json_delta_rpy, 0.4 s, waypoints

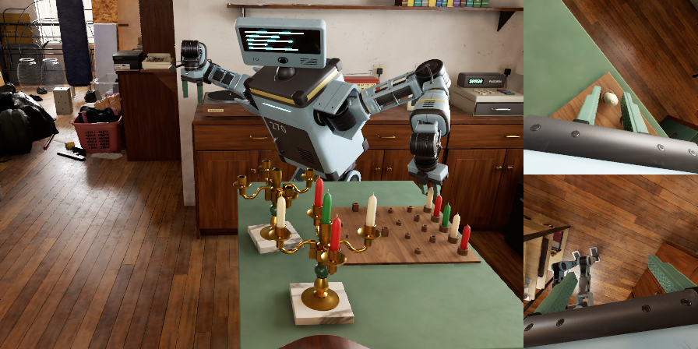R 320 -388 234, 0 0 -100, 0 -100 0, 110. L 52 641 78, -45 -3 -89, -7 100 0, 32. Base. Camera 1362 1376 702, -58 -72 -38, -78 63 1

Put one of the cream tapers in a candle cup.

{"right": {"position": {"x": 0.1, "y": -0.1, "z": -0.2}}, "left": {"position": {"x": 0.1, "y": -0.1, "z": -14.5}}, "base": {"forward": -0.1, "left": 0.0, "turn_left": 0.0}}
